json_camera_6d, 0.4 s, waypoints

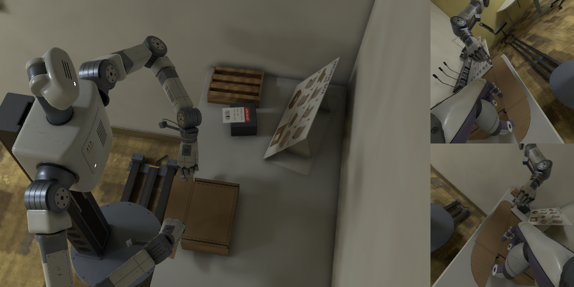R -149 330 1767, 14 47 87, 16 -88 45, 36, tips 15 11 124, 15 82 126, 6 44 74, -10 40 66, -21 39 59. L -106 105 1906, 11 59 80, 18 -80 57, 37, tips 15 -11 124, 15 -83 125, 7 -44 75, -10 -40 66, -21 -40 59. Camera 1793, -3 -52 -85
{"right": {"position": [-0.149, 0.330, 1.767], "rotation": [-0.976, -0.079, 0.201, 0.164, -0.877, 0.451], "gripper": 0.036, "thumb": [0.015, 0.011, 0.124], "index": [0.015, 0.082, 0.126], "middle": [0.006, 0.044, 0.074], "ring": [-0.010, 0.040, 0.066], "little": [-0.021, 0.039, 0.059]}, "left": {"position": [-0.106, 0.105, 1.906], "rotation": [-0.977, -0.080, 0.196, 0.180, -0.804, 0.567], "gripper": 0.037, "thumb": [0.015, -0.011, 0.124], "index": [0.015, -0.083, 0.125], "middle": [0.007, -0.044, 0.075], "ring": [-0.010, -0.040, 0.066], "little": [-0.021, -0.040, 0.059]}}

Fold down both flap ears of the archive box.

{"right": {"position": [-0.153, 0.335, 1.766], "rotation": [-0.977, -0.080, 0.198, 0.163, -0.877, 0.451], "gripper": 0.037, "thumb": [0.015, 0.011, 0.124], "index": [0.015, 0.082, 0.125], "middle": [0.006, 0.044, 0.074], "ring": [-0.010, 0.040, 0.065], "little": [-0.021, 0.039, 0.060]}, "left": {"position": [-0.106, 0.105, 1.906], "rotation": [-0.977, -0.080, 0.196, 0.180, -0.804, 0.567], "gripper": 0.037, "thumb": [0.015, -0.011, 0.124], "index": [0.015, -0.083, 0.125], "middle": [0.006, -0.044, 0.075], "ring": [-0.010, -0.040, 0.066], "little": [-0.021, -0.040, 0.059]}}
